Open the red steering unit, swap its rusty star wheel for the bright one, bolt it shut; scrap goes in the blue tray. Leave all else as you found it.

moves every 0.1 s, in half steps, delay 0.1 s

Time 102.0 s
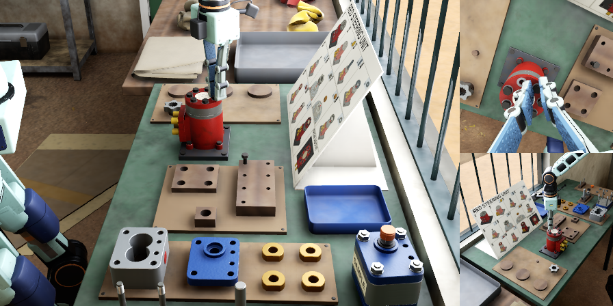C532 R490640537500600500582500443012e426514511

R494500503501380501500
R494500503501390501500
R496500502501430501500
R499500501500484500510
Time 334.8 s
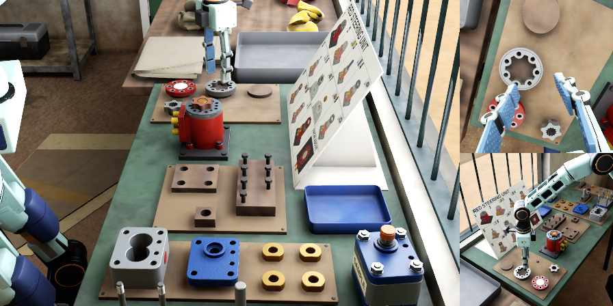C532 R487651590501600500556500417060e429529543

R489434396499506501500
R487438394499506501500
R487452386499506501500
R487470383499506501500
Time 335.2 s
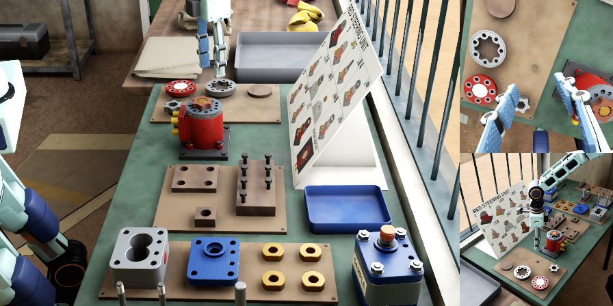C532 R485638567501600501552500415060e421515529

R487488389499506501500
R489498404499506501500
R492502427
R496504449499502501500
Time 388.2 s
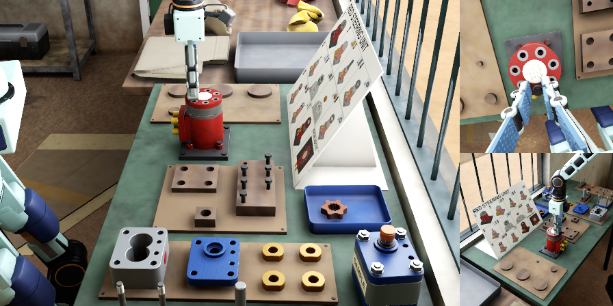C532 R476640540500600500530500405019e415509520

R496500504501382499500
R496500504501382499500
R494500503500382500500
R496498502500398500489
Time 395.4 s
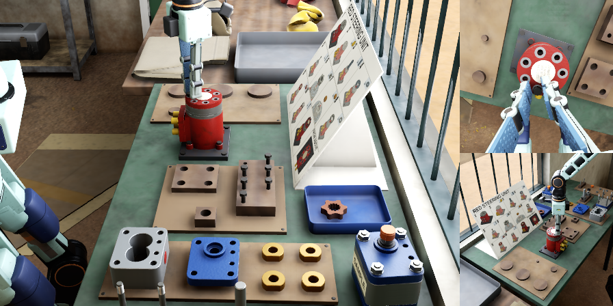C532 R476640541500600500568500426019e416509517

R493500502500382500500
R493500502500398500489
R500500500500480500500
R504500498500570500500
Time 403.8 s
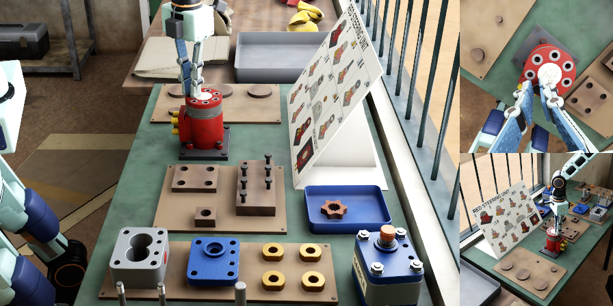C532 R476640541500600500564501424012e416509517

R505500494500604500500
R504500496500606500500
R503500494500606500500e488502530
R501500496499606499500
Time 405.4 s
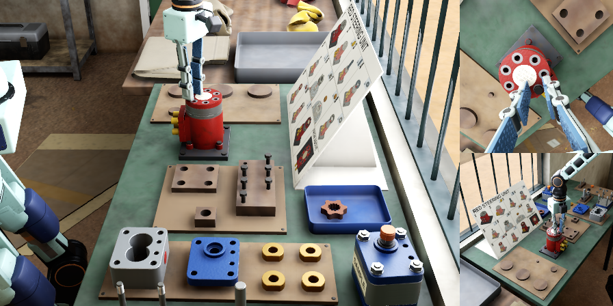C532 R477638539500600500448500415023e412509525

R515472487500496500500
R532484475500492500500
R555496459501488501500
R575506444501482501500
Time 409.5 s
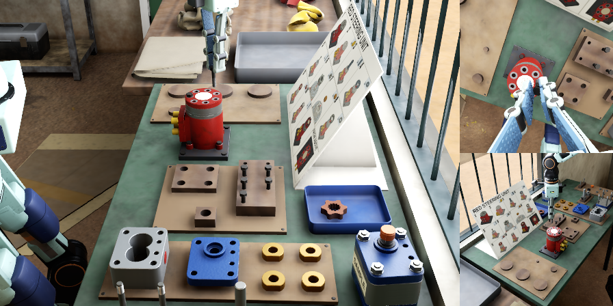C532 R486622540501600500568499427012e413507515

R455500545500462503500
R474500528501476501500
R488500513
hold
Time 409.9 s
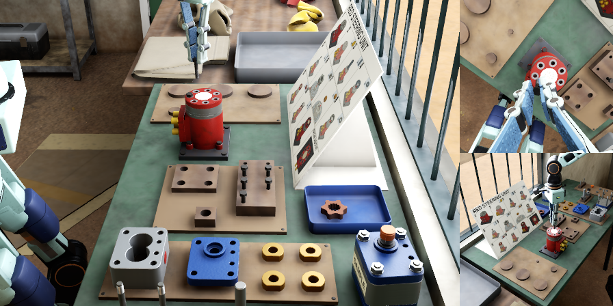C532 R479622547500600500582500442012e410506515

hold
hold
R499516499
R497530500
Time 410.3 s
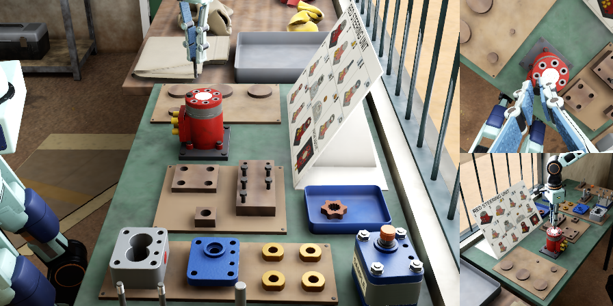C532 R479623547500600500581500442012e411506516

R499534501
R500528500
R499526499
R500522500
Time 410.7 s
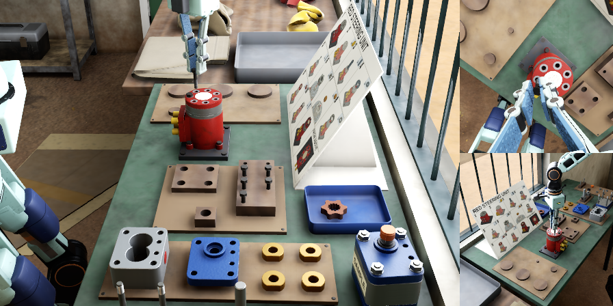C532 R479630547500600500581500442012e414508517

R500512500
hold
R500500500
hold
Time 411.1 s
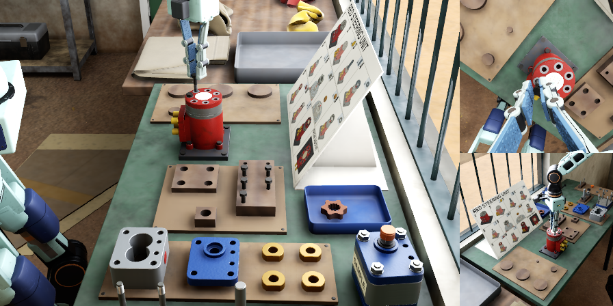C532 R479632547500600500581500442012e414508517

R500502500
R500510500
R500520500
R500526500
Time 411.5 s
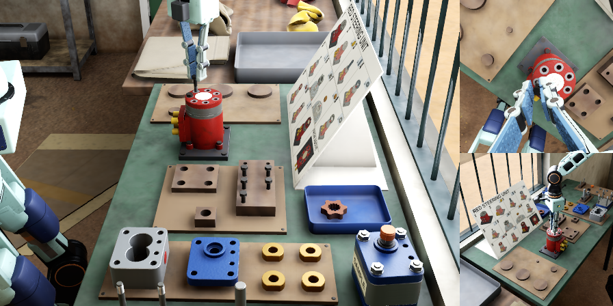C532 R479634547500600500581500442012e416509517

R500526500
R501524501
R500520500
R501512499
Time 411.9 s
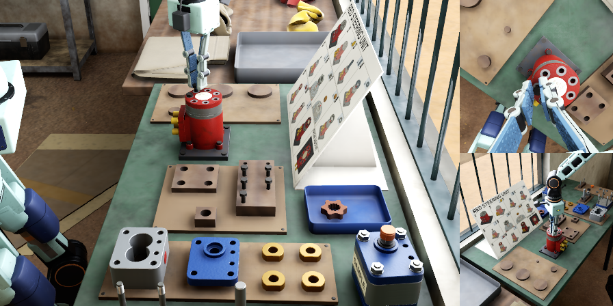C532 R479640547500600500581500442012e418511519

hold
hold
R504502498500534500500
R506502497500568500500
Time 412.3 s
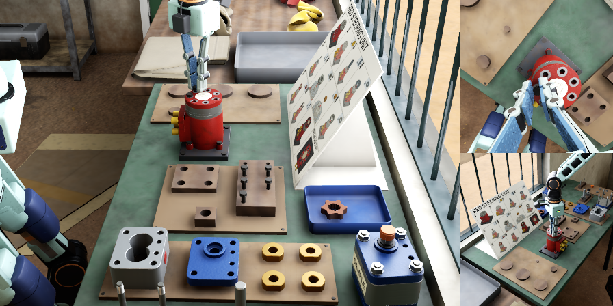C532 R479640547500600500575500434012e419511519

R504502496500580500500
R504502496500584500500
R503502497500584500500
R503502497500578500500
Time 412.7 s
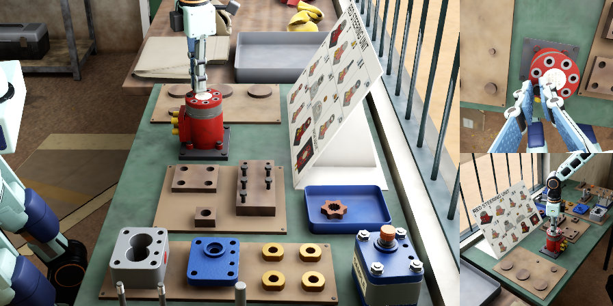C532 R479640546500600500523500403012e417511523

R501502499500546500500
R501502499500510500510
R500502503500454500507
R500500506500406500500
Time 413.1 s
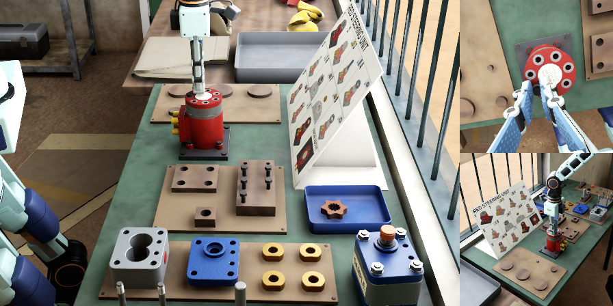C532 R479640546500600500527500404021e417511523

R499500507500386500500
R495500506500380500500
R494500503500380500500
R494498503501382499500
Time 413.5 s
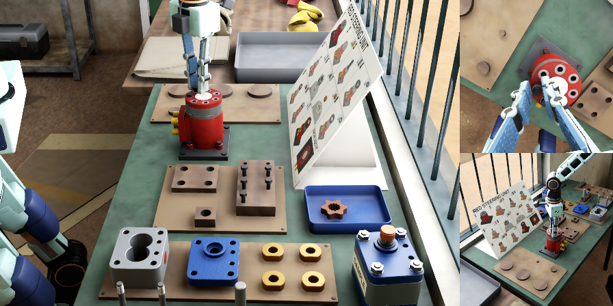C532 R479640547500600500588500452019e419511518

R493500502500384500500
R493500499500380500500
R494500497500384500500
R496500499500398500490
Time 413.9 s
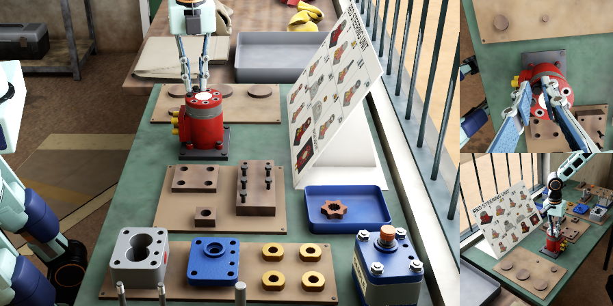C532 R477640547500600500593500537019e421511512

R500500500500480500500
R504500501500570500500
R506500503500610500500
R507500501500618500495
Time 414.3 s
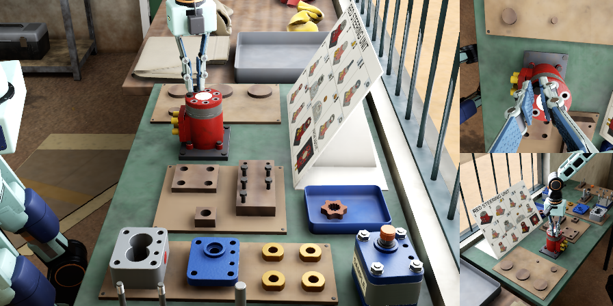C532 R478640547499600500600501499012e421511514

R507500501501618499495
R508500500500618500500e488500533
R507500498500618500500
R508500497499620499500
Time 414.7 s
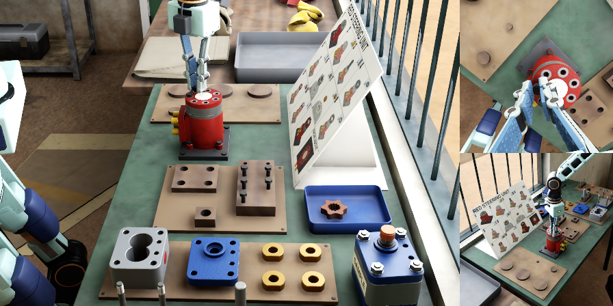C532 R479640546499600500562501421012e418511520

R507500496499620499500
R506500497499610499500
R504500498499568499500
R504500501500514500510
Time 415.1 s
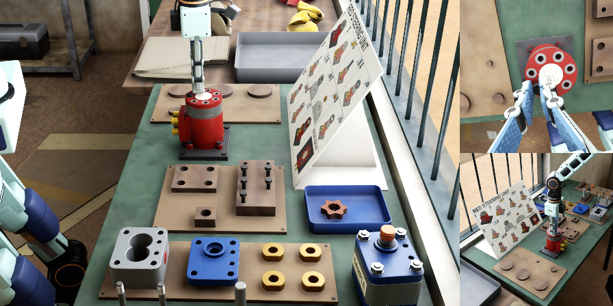C532 R479640545499600500504500400012e417511524

R503500503501454499507
R500500506501406499500
R496500504499386499500
R496500504499382499500
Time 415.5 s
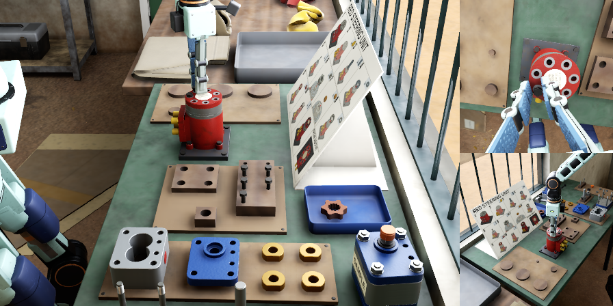C532 R479640546500600500557500418019e418511521

R494500503500380500500
R493500502500380500500
R493500502500382500500
R494500500500382500500
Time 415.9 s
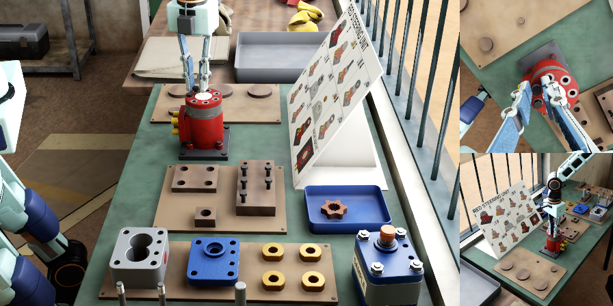C532 R478640547500600500600500494019e420511515

R494500497500382500500
R494500497500398500490
R499500499500480500500
R503500503500570500500
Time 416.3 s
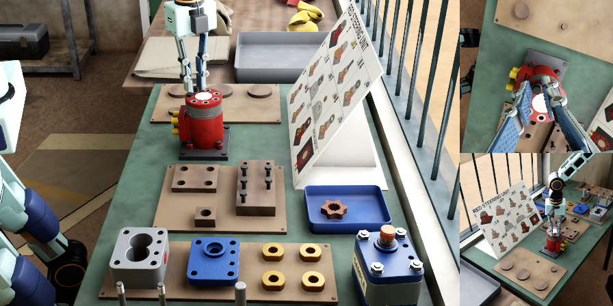C532 R477640547500600500587500550013e421511511

R507500504500612500500
R507500504501620501495
R509500503500620500495
R508500500500620500500
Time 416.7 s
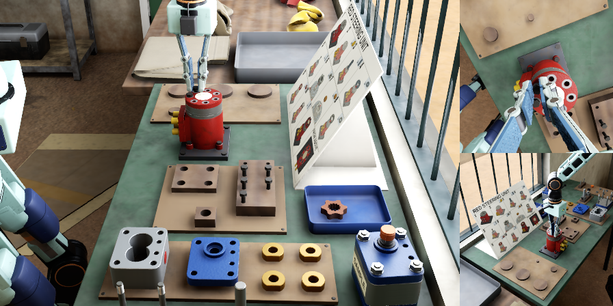C532 R478640547499600500594501467012e420511517

R508500500500622500500
R507500498499620499500
R507500498499618499500
R506498497500610497500
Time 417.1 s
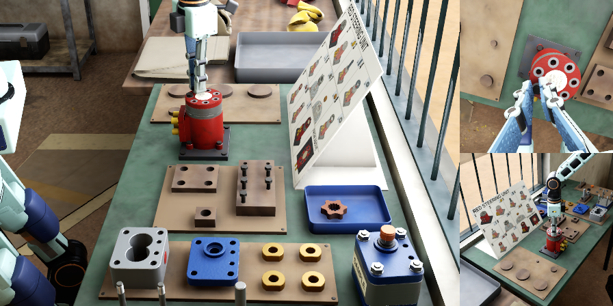C532 R479640546499600500532500405012e418511522

R506498497500568497500
R506498500501514499510
R504498504501456499507
R503498506500408497500
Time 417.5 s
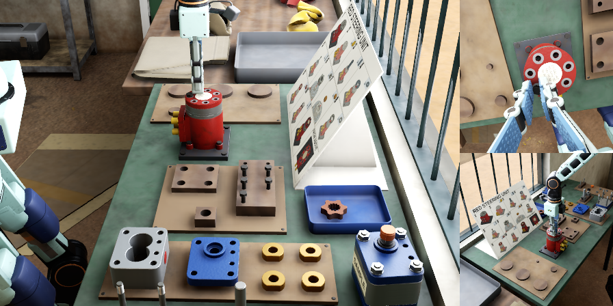C532 R479640546500600501518501402019e417511523

R497500506499386499500
R496500504500382500500
R494500503500380500500
R493500502500380500500
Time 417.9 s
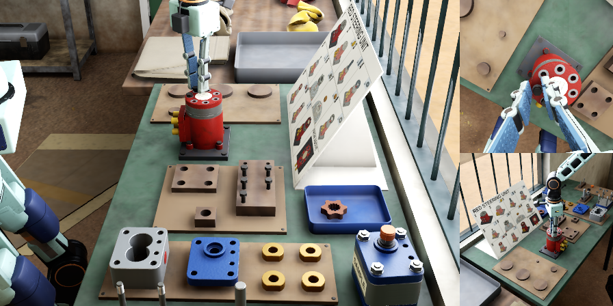C532 R479640547500600500587500450019e419511517

R493500502500380500500e507500481
R494502500500380500500
R494500497500382500500
R496500496500398500490
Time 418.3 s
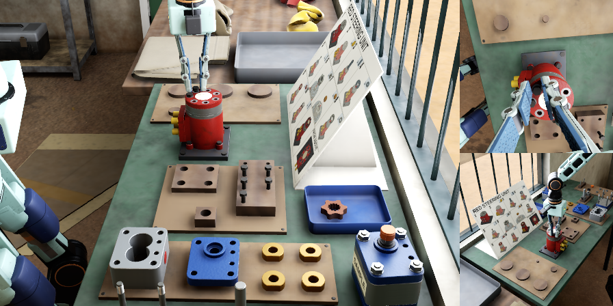C532 R477640547500600500593500537019e421511512

R500500500500482500500
R504500501500570500500
R507500504500612500494
R507500504500620500500
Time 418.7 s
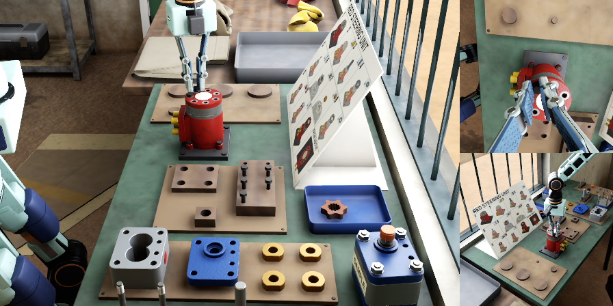C532 R477640547500600500600500509012e420511514

R509500503500618500500
R508500500500620500500
R508500500500620500500
R507500498500620497500
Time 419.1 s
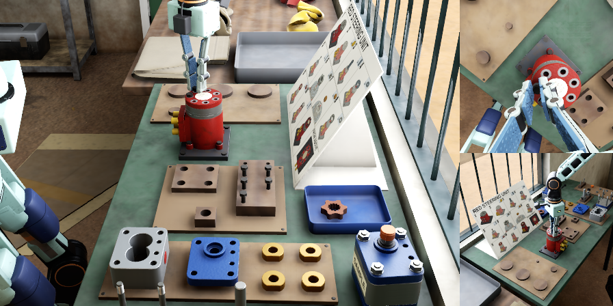C532 R478640546499600500570501429012e419511520

R507500498499618499500
R507500496500612500500
R506500497500572500500
R506500500500526497500
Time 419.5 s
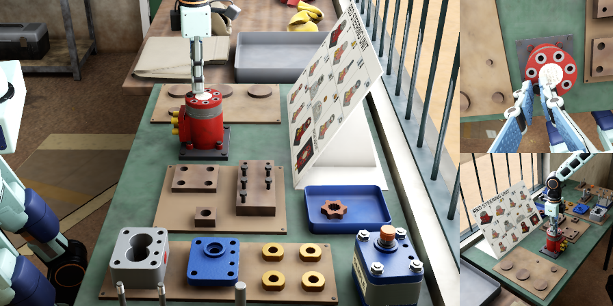C532 R479640545499600500504500400012e417511524

hold
hold
R504500504501450499510
R504500507501400499507
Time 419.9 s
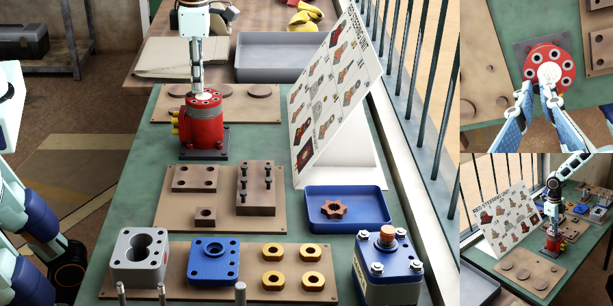C532 R479640545499600500516500401013e417511523

R502500507501380499500
R496500504499380499500
R494498503501380499500
R494500503500382500500
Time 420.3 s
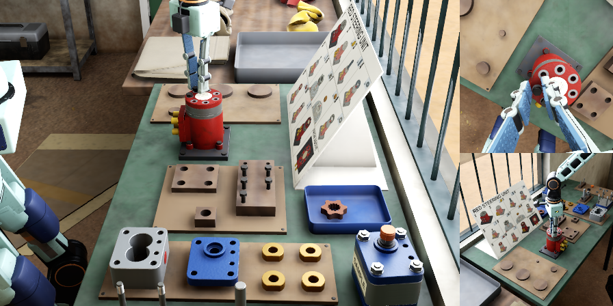C532 R479640547500600500587500451019e419511518

R494500500500382500500
R493500499500382500500
R493500496500384500500
R494500497500398500489
